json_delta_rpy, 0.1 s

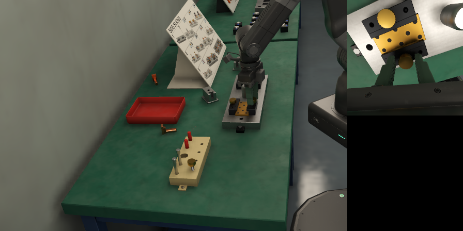R 352 -187 75, 0 0 -100, -81 -59 0, 33. Base. Camera 1015 976 830, -26 -82 -51, -91 38 -15

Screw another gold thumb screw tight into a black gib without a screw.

{"arm": {"position": {"x": -0.1, "y": 0.5, "z": -0.2}, "rotation": {"roll": 0.0, "pitch": 0.0, "yaw": 2.4}, "grip": 0.00}}
